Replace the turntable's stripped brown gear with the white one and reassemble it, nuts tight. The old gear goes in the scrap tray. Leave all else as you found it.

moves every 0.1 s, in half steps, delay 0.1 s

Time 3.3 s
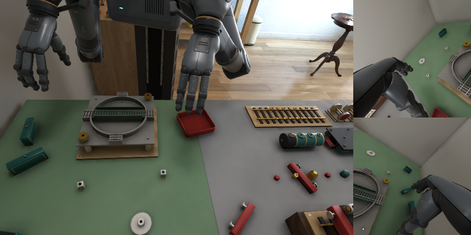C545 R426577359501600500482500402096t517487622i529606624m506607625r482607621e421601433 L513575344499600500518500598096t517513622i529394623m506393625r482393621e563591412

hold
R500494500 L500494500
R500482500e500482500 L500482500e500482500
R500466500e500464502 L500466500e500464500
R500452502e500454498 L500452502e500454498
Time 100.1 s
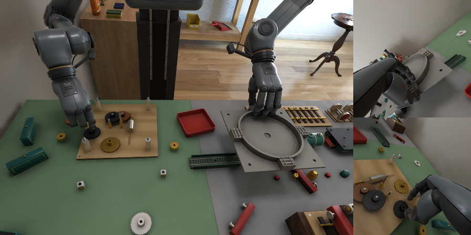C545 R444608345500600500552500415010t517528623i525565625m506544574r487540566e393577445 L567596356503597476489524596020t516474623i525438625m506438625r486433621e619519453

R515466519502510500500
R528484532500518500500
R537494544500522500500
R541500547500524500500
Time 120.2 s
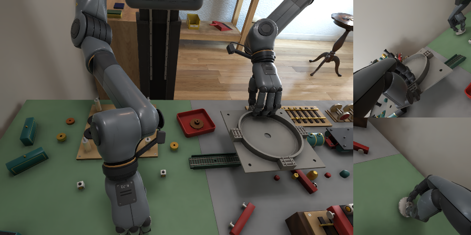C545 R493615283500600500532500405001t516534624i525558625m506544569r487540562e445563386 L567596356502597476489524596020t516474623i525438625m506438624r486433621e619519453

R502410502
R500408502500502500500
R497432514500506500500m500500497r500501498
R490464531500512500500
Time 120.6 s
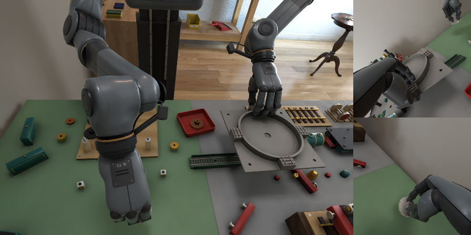C545 R492597283500600500531500405001t516534624i525559625m506544567r487541559e441561384 L567596356502597476489524596020t516474623i525438625m506438624r486433621e619519453

R484482551500516500500
R477488570500520500500m500501498r500501499
R472492588502526500500
R467494601502532500500
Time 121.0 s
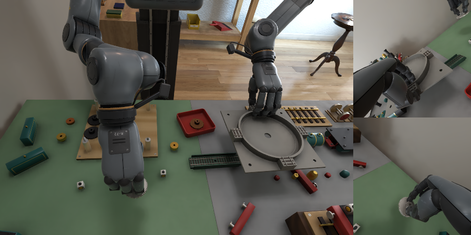C545 R488593295500600499518499402001t516534624i525559625m506544564r487542557e435568390 L567596356502597476489524596020t516474623i525438625m506438624r486433621e619519453

R466496609502536502500
R464500611502538502500
R464500613502540502500e483540571
R464502613502542502500e487536571
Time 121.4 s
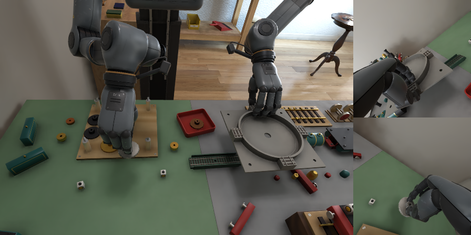C545 R480592318501600499490499401002t516534624i525559625m506545563r487542557e430580405 L567596356502597476489524596020t516474623i525438625m506438624r486433621e619519453

R464502613502542502500e491532573
R464504613502542502500e493528575
R466506611502538502500e493524575
R467508605502534502500e493520575
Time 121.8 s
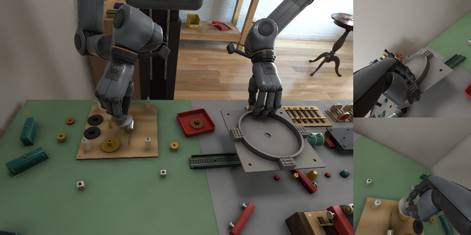C545 R472592342500600499460499408002t516534624i525559625m506545563r487542557e427587422 L567596356502597476489524596020t516474623i525438625m506438624r486433621e619518453

R470508592502528500500e491514569
R474510580502524500500e499510568
R480518562502518502500e504508560
R489524541502514502500e501504546
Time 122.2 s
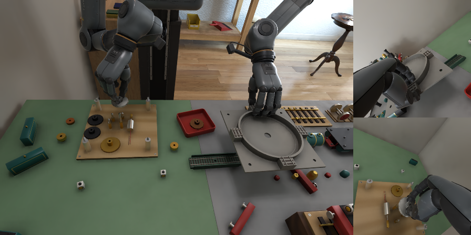C545 R465594361501600499442500419002t516534624i525559625m506545563r487542557e425590438 L567596356502597476489524596020t516474623i525438625m506438624r486433621e619519453

R493540521e501502538
R499554508502504500500e501500536
R500550502t504511497r500501499e496500528
R500538502500500500500
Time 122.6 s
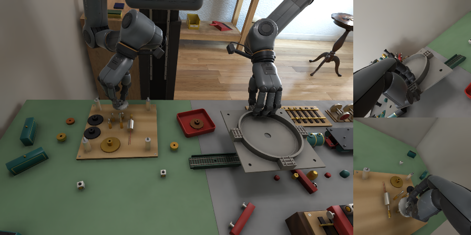C545 R464603365500600500437501422002t516534624i525559625m506545563r487542557e425591447 L567596356503597476489524596020t516474623i525438625m506438624r486433621e619519453

R498528502
R500518500
R500510500
hold
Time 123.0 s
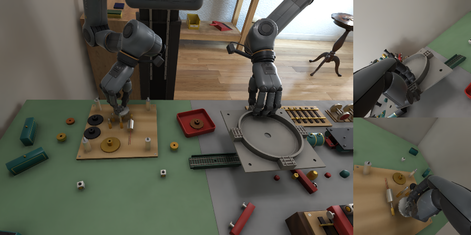C545 R464609365500600500438500422002t517534624i525559625m506545563r486543556e424590450 L567596356503597476489524596020t516474623i525438625m506438624r486433621e619518453

hold
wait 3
R500504502498500498500
R500508502
R500510502
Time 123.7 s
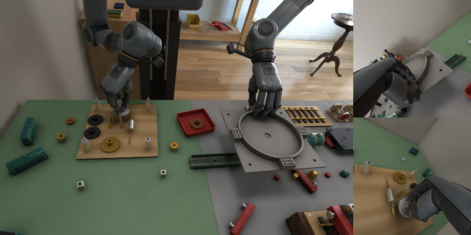C545 R464609365501600500438500422002t517534624i525559625m506545563r486543556e424590450 L567596356502597476489524596020t516474623i525438625m506438624r486433621e619519453

R498510500
R498510500
R500512502
R500512502
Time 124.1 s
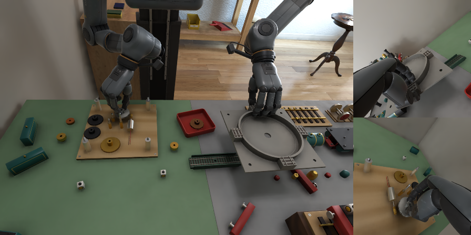C545 R464612365501600499438500422002t517534624i525559625m506545563r486543556e424590451 L567596356502597476489524596020t516474623i525438625m506438624r486433621e619519453

R498512502
R498512502
R500512502
R500510502
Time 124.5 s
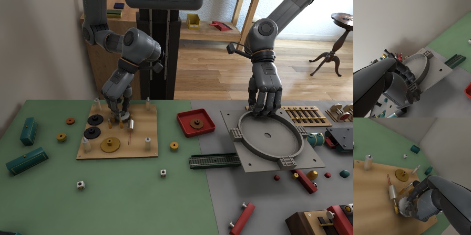C545 R464614365501600499438500422002t517534624i525559625m506545563r486543556e423590452 L567596356502597476489524596020t516474623i525438625m506438624r486433621e619518453

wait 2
R500502500t501507498i499492497
Rt501502499i500498499
Rt500499500i500501500
Rt500499500i500501500
Rt500498500i500502500
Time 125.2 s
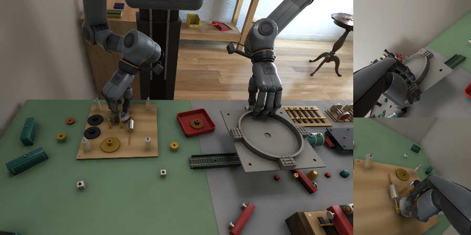C545 R464615365501600499438500422004t517532624i525561625m506545563r486543556e423590452 L567596356502597476489524596020t516474623i525438625m506438624r486433621e619519453

Rt500497500i500502500
Rt500494500i500505500m500499502r500499502
Ri500505500m500500506r500499505
Rt500495500i500505500m500500506r500499505
Rt500496500i500504500m500500506r500499505
Rm500500505r500499505
